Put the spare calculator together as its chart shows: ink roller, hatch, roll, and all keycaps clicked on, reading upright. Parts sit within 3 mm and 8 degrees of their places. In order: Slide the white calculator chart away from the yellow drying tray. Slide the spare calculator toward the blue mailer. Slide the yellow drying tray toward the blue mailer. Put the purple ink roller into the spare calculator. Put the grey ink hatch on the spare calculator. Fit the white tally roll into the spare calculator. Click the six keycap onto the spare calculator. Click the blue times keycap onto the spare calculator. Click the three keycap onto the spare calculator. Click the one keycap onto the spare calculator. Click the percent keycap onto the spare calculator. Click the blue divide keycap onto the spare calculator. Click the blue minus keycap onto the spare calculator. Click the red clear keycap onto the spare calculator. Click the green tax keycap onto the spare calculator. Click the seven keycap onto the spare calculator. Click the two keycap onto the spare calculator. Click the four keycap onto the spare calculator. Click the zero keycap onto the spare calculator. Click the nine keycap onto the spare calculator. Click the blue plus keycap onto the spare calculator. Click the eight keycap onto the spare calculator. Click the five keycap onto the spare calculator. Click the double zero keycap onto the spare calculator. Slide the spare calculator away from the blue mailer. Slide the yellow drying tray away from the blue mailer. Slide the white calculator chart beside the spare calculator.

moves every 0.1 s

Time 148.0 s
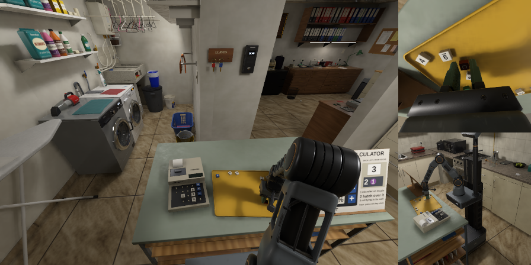C535 R586670344500600501404500528023e561554298

R500507500
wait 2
R500500500
hold
R500500500500500500477
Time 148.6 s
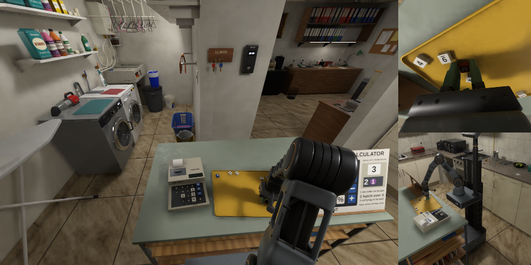C535 R586672343500600500404500528023e561555299

hold
hold
hold
hold
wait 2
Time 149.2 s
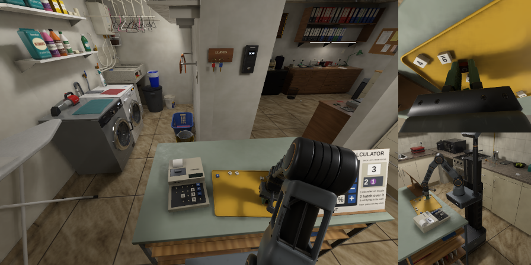C535 R586672344500600500404500528018e561555299

R500496500
R498491500
R488484501500503500500
R475480503499507500500
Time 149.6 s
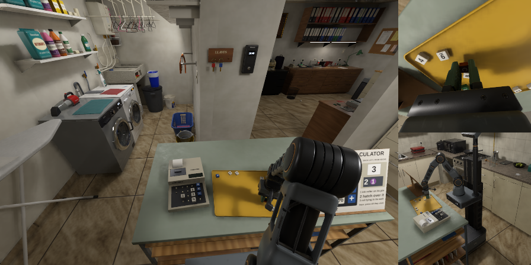C535 R582667344500600501405500531018e559553296

R458480506499512500500
R445484508500515500500
R438488508500517500500
R436491508500518501500
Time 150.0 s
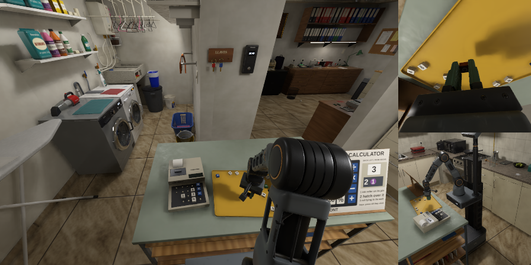C535 R559661347501600500414501552018e548549292

R435493508500519501500
R435494508500519501500
R435495508500519501500
R435497508500518501500
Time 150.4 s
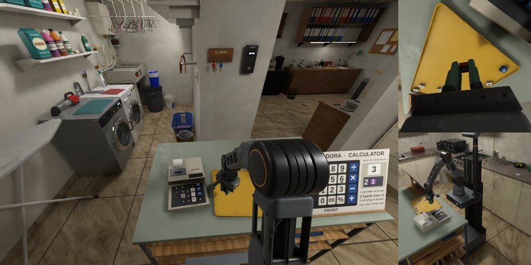C535 R531658350500600500432500573018e538548291

R435498509500518500500
R435499509500519500500
R434500509500519501500
R434501509500519501500
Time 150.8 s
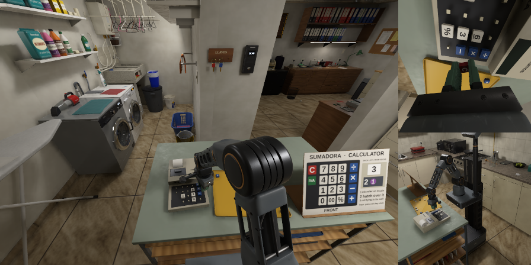C535 R503657354501600500455500589018e528551295

R435503509500518501500
R437504508500518501500
R444505507500516501500
R453506506500513500500
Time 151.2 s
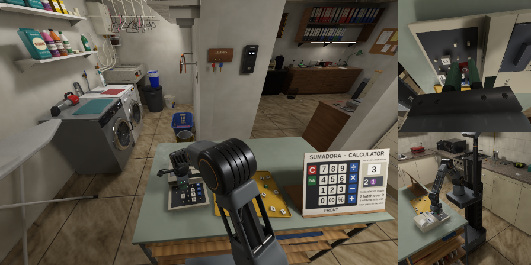C535 R478659357500600500478500598018e516557300

R468507505500509500500
R482508503500505501500
R493505501500503501500
hold
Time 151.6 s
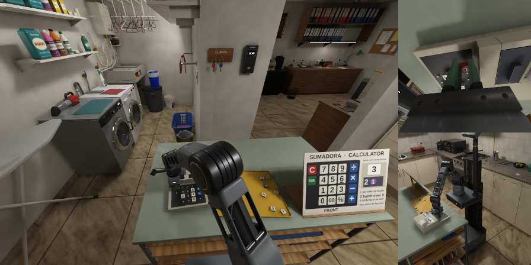C535 R471661358500600500485500599018e510561303

hold
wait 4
R500503501
R499506501500500501500
R500508500
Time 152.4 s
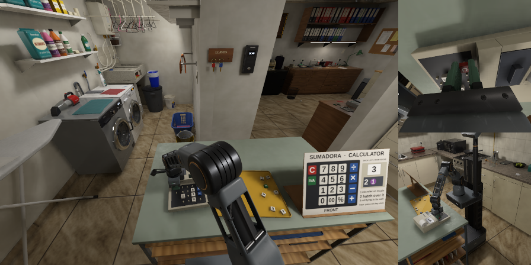C535 R471663358499600500485500599018e510562303

R500508500
R500509500
R500509500
R500509500
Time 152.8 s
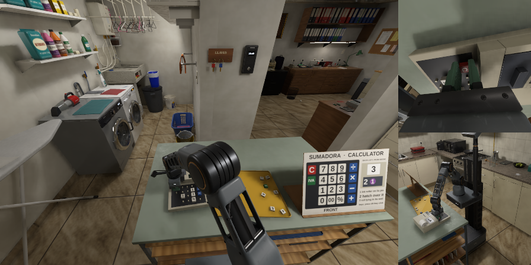C535 R470665359499600500485500599018e509563305

hold
hold
R500503500
R500499500
R500498500
